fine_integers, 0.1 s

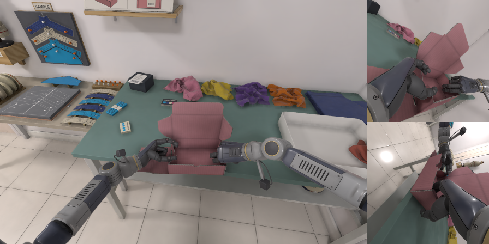R 564 -85 829, 51 9 -85, -11 99 4, 38, tips 15 20 124, 24 73 126, 6 73 125, -10 39 62, -21 39 59. L 545 110 866, 7 -99 -12, -99 -6 -10, 47, tips 20 -18 124, 24 -79 125, 9 -82 125, -10 -41 65, -21 -40 58. Base. Head 8 42. Camera 105 10 1421, 74 10 -66, 14 -99 0
56445,-8459,82915,-1262,25957,864,3787,1515,2017,12428,2374,7302,12559,588,7305,12529,-982,3919,6194,-2121,3925,5943,54541,10970,86563,13021,-13428,12670,4736,2040,-1832,12447,2379,-7921,12547,854,-8214,12533,-980,-4076,6499,-2094,-3967,5834,0,0,0,1402,7316

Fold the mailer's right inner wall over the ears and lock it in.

56430,-8266,81601,-1529,26440,421,3750,1531,2026,12430,2371,7310,12557,569,7320,12473,-1080,4523,8194,-2071,3930,5942,54780,10857,85794,13070,-13339,12513,4975,1475,-1460,12450,2374,-7856,12550,664,-7906,12512,-985,-4077,6516,-2061,-3970,5834,4,13,1,1391,7313
